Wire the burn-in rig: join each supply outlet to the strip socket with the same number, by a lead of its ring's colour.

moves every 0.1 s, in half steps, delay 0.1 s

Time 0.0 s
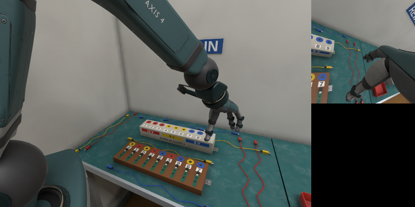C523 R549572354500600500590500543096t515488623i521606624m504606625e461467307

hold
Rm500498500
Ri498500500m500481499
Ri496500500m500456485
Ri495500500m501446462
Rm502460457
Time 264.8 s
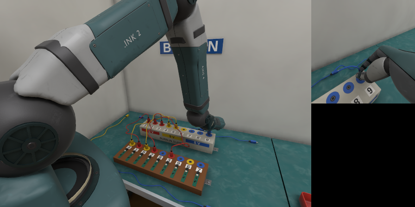C523 R559602406494578562600500509000t515539624i516556625m507544566e511482345

R502508499t501512496i502489496
Rt500513495i502487495m500501498
R499508498t500515495i502485495
Rt501517494i503484494
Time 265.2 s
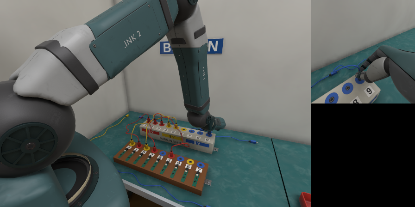C523 R559602406495578563600500509000t516539624i516555625m507545563e511482345

Rt501518493i503482493
hold
R500510500
R499514498
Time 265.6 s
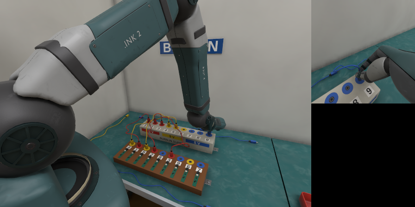C523 R560602406495578563600500509000t516539624i516555626m507545563e511482345

R499516498
R499518498
R498520497
R498522497
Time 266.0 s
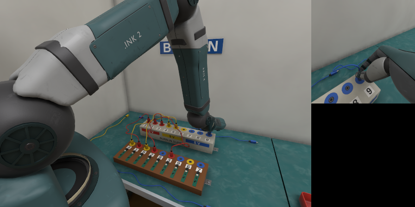C523 R559603406495578563600500509000t517539624i516555626m507545563e512483346

hold
hold
hold
R499506498
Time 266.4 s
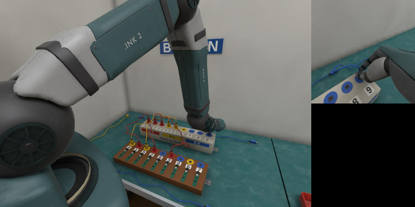C523 R559604406495577563600499509000t517539624i516555626m507545563e512483346

R499496498i503483493
R500496500t500511496i502489495m500500502
Rt499499499i500501499m500499505
Rt499491500i499509500m500497508
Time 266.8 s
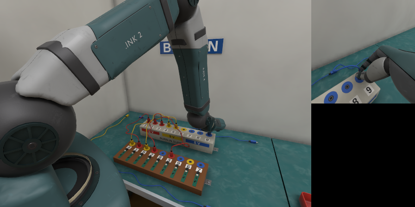C523 R559603406494578562600500509000t516538624i516556625m507545565e511482345

Rt500490500i499510500m499499508
Rt500491500
Rt500496500i500503500m500501503
Rt500499500m500500502
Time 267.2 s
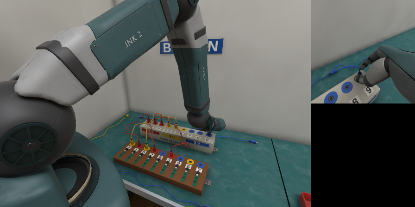C523 R559603406494578562600500509011t515528624i515565625m506544573e511482345

R500496497
R500478487500502500500
R502458476500504500500t500498500i500502500
R508446471498502497500
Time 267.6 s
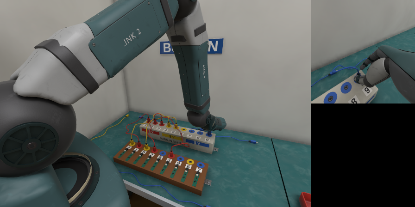C523 R560599403495578563600500507011t515528624i516565625m506543574e510478343

R516446472493498491500
R525466483486488485500
R530488497481482479500
R536498505479478476500
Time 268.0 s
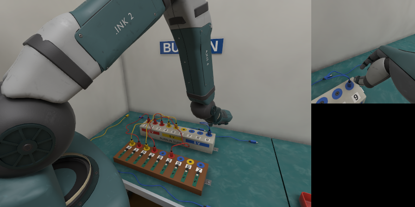C523 R564592399500583555599491515014t515526624i516567625m506543574e509472338

R538500506478478474500
R535500503479478476500
R535500503479480476500
R535500503479480476500
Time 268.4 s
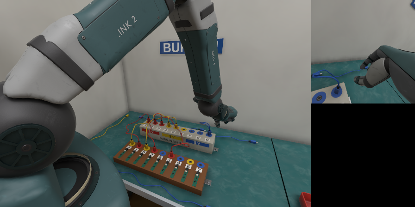C523 R572592400508591541592477532014t515526624i516567625m506543574e511475338

R535500503479480476500
R534500504478478474500
R534500504476478476500
R534500504477480477500
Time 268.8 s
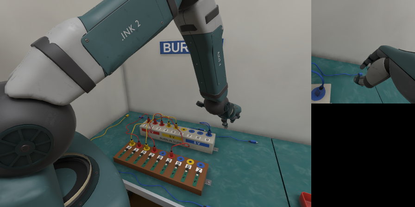C523 R580592400519594528580469551014t515526624i516567625m506543574e513477338

R534502504479480476500
R532502503478480474500
R532502503476480476500
R534500504477480477500
